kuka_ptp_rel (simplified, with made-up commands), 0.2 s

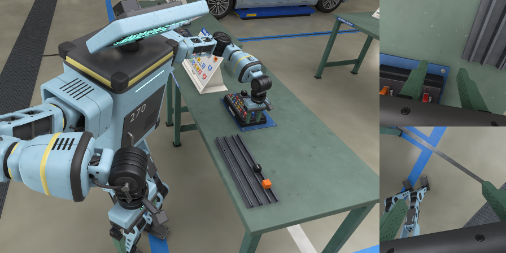R joints -2 114 20 114 112 -83 30, 372 -425 332, 0 0 -100, 0 -100 0, 110. L joints 86 71 -89 101 81 -76 -15, 424 431 106, 0 1 -100, -72 -69 0, 44. Torso joints 492. Base. Camera 633 -694 952, -34 69 -64, 88 47 4

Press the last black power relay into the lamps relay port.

R: PTP_REL {A1 0.09, A2 -0.06, A3 -0.04, A4 0.04, A5 -0.02, A6 -0.04, A7 0.01}
L: PTP_REL {A1 0.11, A2 -6.24, A3 0.92, A4 -0.94, A5 -1.12, A6 -1.87, A7 5.19}
